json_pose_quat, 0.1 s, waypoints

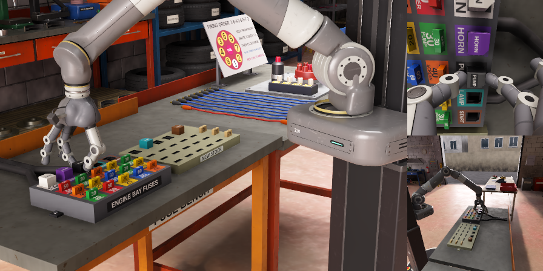R 547 -420 43, 2 -4 -100, 38 -93 4, 26, tips 0 -24 174, 30 94 176, 0 25 177, -30 95 176. Base. Camera 1146 988 563, -55 -78 -29, -82 58 -2
{"arm": {"position": [0.547, -0.420, 0.043], "rotation": [0.019, 0.981, 0.192, 0.004], "gripper": 0.026, "thumb": [0.000, -0.024, 0.174], "index": [0.030, 0.094, 0.176], "middle": [0.000, 0.025, 0.177], "ring": [-0.030, 0.095, 0.176]}, "base": [0.000, 0.000, 0.000]}

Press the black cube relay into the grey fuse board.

{"arm": {"position": [0.547, -0.420, 0.046], "rotation": [0.018, 0.982, 0.190, 0.003], "gripper": 0.030, "thumb": [0.000, -0.027, 0.174], "middle": [0.000, 0.027, 0.177], "ring": [-0.030, 0.096, 0.176]}, "base": [0.000, 0.000, -0.001]}
